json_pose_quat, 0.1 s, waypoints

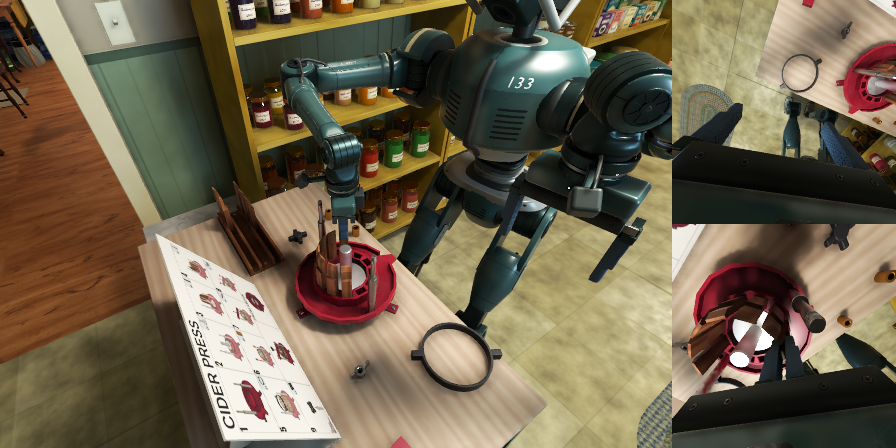R 436 -106 901, -1 -1 -100, -65 -76 1, 6. L 400 269 1096, -1 0 -100, 0 -100 0, 110. Base. Camera 828 327 1438, -49 -57 -66, -74 67 -4
{"right": {"position": [0.436, -0.106, 0.901], "rotation": [0.005, 0.938, -0.347, -0.002], "gripper": 0.006}, "left": {"position": [0.400, 0.269, 1.096], "rotation": [0.000, -1.000, -0.001, 0.004], "gripper": 0.110}, "base": [0.000, 0.000, 0.000]}

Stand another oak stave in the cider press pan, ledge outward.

{"right": {"position": [0.436, -0.106, 0.902], "gripper": 0.025}, "left": {"position": [0.400, 0.268, 1.096], "rotation": [0.000, -1.000, -0.001, 0.000]}}
